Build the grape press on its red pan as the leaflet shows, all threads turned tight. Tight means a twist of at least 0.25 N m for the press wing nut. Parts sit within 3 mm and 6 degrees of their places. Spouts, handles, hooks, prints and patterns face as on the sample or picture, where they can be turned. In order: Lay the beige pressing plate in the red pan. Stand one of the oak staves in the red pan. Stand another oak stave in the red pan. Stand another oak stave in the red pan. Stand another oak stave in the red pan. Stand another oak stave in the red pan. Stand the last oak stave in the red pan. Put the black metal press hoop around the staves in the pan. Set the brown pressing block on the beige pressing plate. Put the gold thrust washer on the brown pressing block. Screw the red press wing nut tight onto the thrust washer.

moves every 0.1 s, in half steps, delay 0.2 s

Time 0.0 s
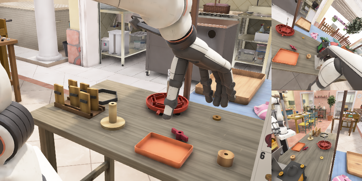C522 R535575410500600500581500559137t521485675i530648677m506649678r482650673l460647646e410497393

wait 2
Ri501500500m501500500r500485502l500497502
Ri503500500m502500500r501441491l502469509
Ri503500500m503500500r502416458l509424494
Rr503430425l510414454
Rr502469440l506446436
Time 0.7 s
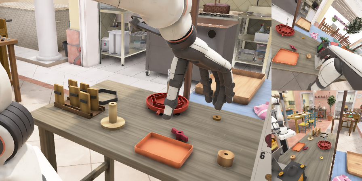C522 R535575410500600500581500559137t521485675i532648677m507649678r483607670l462626654e410497393

Rr501494470l501487452
Ri501500500r501500495l500501478
Rr501500497l501500495
Rr501500497l501500497 B503503500
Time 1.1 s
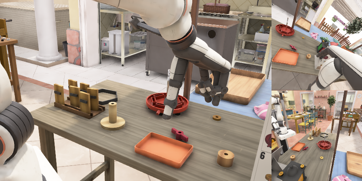C522 R535575410500600500581500559137t521484675i533648677m509649678r485556600l469555591e410498393

Rr500500497l501501498 B510512500
Rr500500497 B519523500
R499500506r500500497l500500498 B527534500
Rl500500499 B534541500
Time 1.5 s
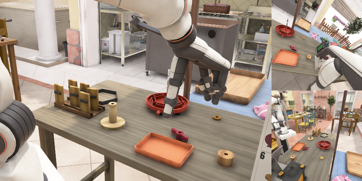C522 R535575413500600501581500559137t521484675i534648677m509649678r486556597l470555586e410497395

Rr500501498 B537545500
B537545500
B534542500
B529536500
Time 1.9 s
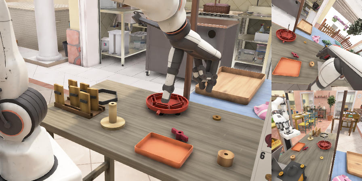C522 R536575437500600500581500559137t521484675i534648677m509649678r486557594l470555585e411498417

B523528500
B513516500
hold
hold
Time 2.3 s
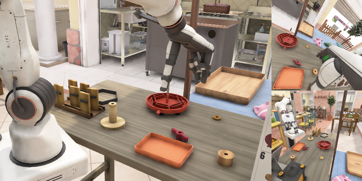C522 R537575456500600500581501559137t521484675i534648677m509649678r486557594l470555585e412497437

hold
hold
hold
R496490497500498500500t500504501i500493501m500496500
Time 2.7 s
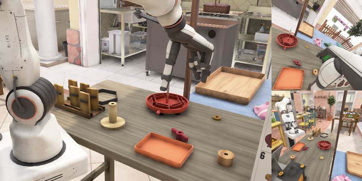C522 R537575456500600500581500559137t521484675i534648677m509649678r486557594l470555585e412498439

R493476495500494500500t500510501i500487501m500490500
R487458492500488500500t500511501i500486500m500488500
R484446489500484500500t500513500i500489500m500488500
R480432486500482500500t500512500i500488500m500488500
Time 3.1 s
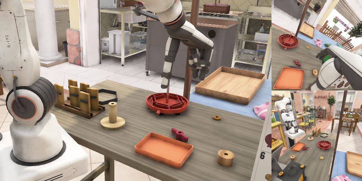C522 R536572455500600500579500562127t522492677i534637678m509642678r486557594l470555585e412498439

R476422486500478500500t500512500i500487500m500488500
R475420483500478502500t500513500i500488500m500488500
R477422484500478502500t500512500i500488500m500488500
R478428486500480502500t500511500i500488500m500488500
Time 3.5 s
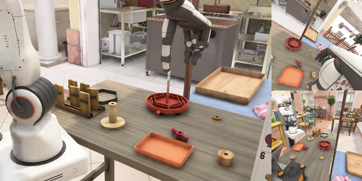C522 R532557453501600500569499573096t522507677i534621678m509626678r486557594l470555585e411498440

R482440489499484504500t500510500i500488500m500488500
R487458492499488504500t500510500i500489500m500488500
R493474495500492502500t500509500i500495500m500488500
R496488497t500509500i500496500m500495500
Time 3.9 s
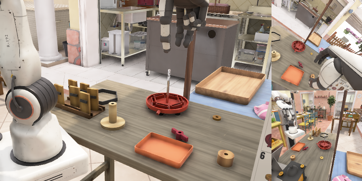C522 R527542450501600500558500581067t522521677i534606678m509611678r486557594l470555585e413497440

R498494498500498502500t500503500m500496500
Rt500503500i500499500
R500500500t500501500i500499500
R502500502i500501500
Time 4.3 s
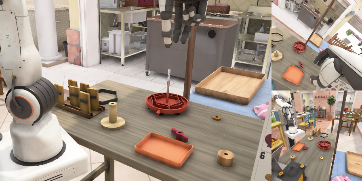C522 R527540449500600499556500583051t522530677i534601678m509602678r486557594l470555585e414497440

R504504511500504500500t500502500i500499500m500499500
R508510524500508500500i500501500m501500500
R513520543500514500500
R517528562500518498500m500501500
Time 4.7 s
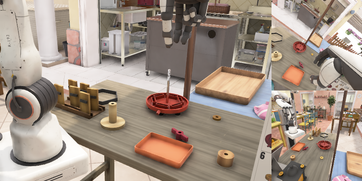C522 R527541451500600499558501582049t522531677i534601678m509601678r486557594l470555585e414497440

R521536577500524498500
R523544589502530498500i500499500
R516550594503534496500
R506554592501536496500
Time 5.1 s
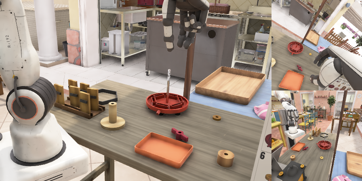C522 R532548465499600499570502572049t522532677i534602678m509602678r486557594l470555585e412498439

R493554584501536496500
R485552574503536496500
R474552566503536496500
R465552557503534496500
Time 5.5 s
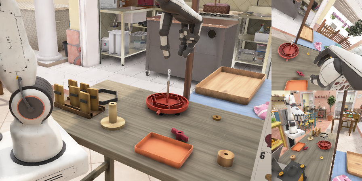C522 R533560483498600499586502551048t522532677i534601678m509602678r486557594l470555585e410498435

R459550550501534496500
R450552544500534498500
R440554540502534500500
R433556535502536500500
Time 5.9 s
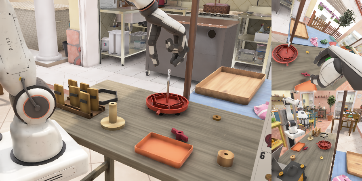C522 R525571495500600499596500526048t522532677i534601678m509602678r486557594l470555585e407499429

R423560531500540500500
R417562530500540502500
R416562528502540502500
R416564528502542502500
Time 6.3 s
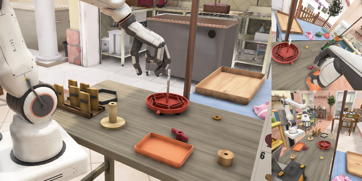C522 R510584503501600500600499498048t522532677i534601678m509602678r486557594l470555585e409499423

R414568529499542504500
R415568530499540506500
R418570526499538506500
R427568522499536504500
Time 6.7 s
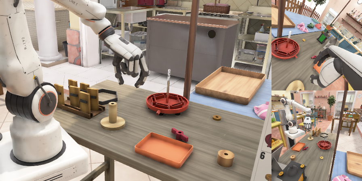C522 R492597509502600500595498468048t522532677i534601678m509602678r486557594l470555585e417498426

R440564518501530504500
R457554513501520506500
R479538504501510506500
R492524501
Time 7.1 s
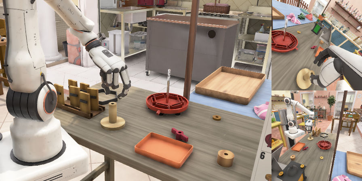C522 R478611514502600500585498447048t522532677i534601678m509602678r486557594l470555585e423497439

R498510498
hold
R500500498500502502500
hold
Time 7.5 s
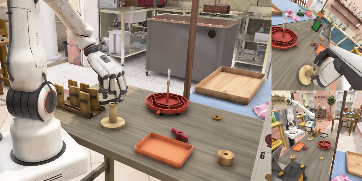C522 R476616515500600500583500444048t522532677i534601678m509602678r486557594l470555585e424497444

R502500498500500500500
R503502496
R504512491
R504524489
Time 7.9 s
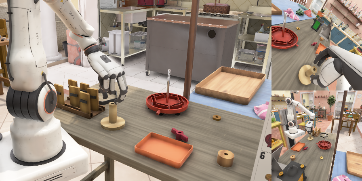C522 R476616515500600500583500444048t522532677i534601678m509602678r486557594l470555585e425497444

R504538491
R501540494
R500534498
R500520498
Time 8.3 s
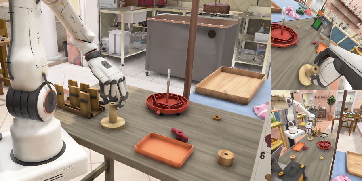C522 R477622513500600500583500444048t522532677i534601678m509602678r486557594l470555585e425497446

R500508498
hold
hold
Rt500505500i500495500m500495500
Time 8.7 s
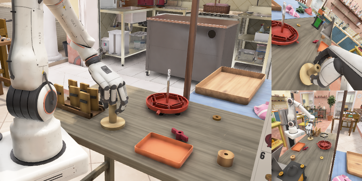C522 R477626513500600500583500444048t522532677i534601678m509602678r486557594l470555585e426498449

hold
Rt500505500i500495500m500495500
Rt500504500i500495500m500495500
Rt499504500i500495500m500495500
Rt499504500i500495500m500495500
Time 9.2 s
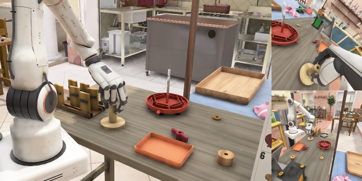C522 R477626513500600500583500444037t522537677i534595678m509596678r486557594l470555585e426498449

Rt500504500i500495500m500495500
Rt500504500i500495500m500495500
Rt500501500i500499500m500499500
Rt501506499i499498499m500498499r500500499l500500499
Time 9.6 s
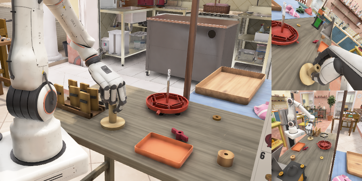C522 R477626513500600500583500444028t521541677i534589678m509590678r486557594l470555585e426498449

Rt501512497i499495498m500496498r500500496l501500496
Rt501516496i499493498m500493497
Rt501514496r500500496l501501496
Rt501515496i499492498m500492497r499500496l501501496
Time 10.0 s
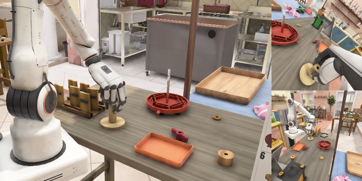C522 R477626513500600500583500444025t521543677i534589678m509590678r486557591l470555582e426498449

Rr499500496
Rr500501496l500501497
Rr500501496l500501497
hold
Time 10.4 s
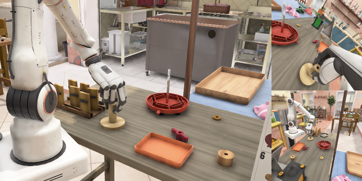C522 R477626513500600500583500444024t521543677i534588678m509589678r486557586l470557578e426498449

Rr500501496l500501497
R500498498
R501498496
Rt502515496r499502498l500501499
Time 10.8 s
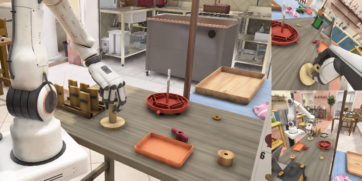C522 R477626513500600500583500444024t521543677i534588678m509589678r486558582l469558574e426498449

hold
hold
R500486498
R502472498
R506452503
